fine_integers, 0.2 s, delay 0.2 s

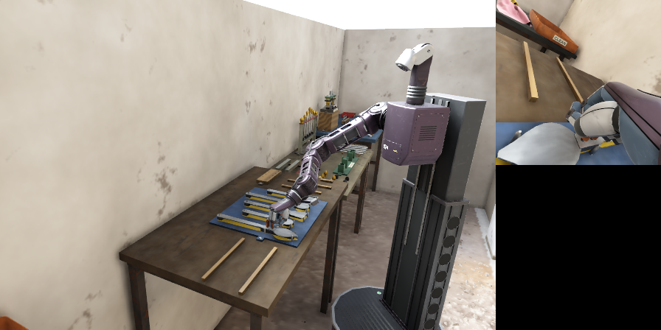R 602 83 860, 27 20 -94, 93 18 31, 0, tips 29 54 86, 17 36 53, 5 34 53, -8 32 49, -19 32 46. Base. Camera 922 1104 1462, -20 -93 -32, -98 20 1
60216,8323,85964,18886,23407,5021,0,2883,5449,8566,1744,3559,5300,451,3433,5308,-826,3206,4926,-1855,3162,4584,0,0,0

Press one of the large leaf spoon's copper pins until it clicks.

60049,8104,83795,18920,23400,4985,0,2894,5479,8559,1746,3552,5301,452,3422,5323,-850,3173,4866,-1820,3086,4623,5,-3,0
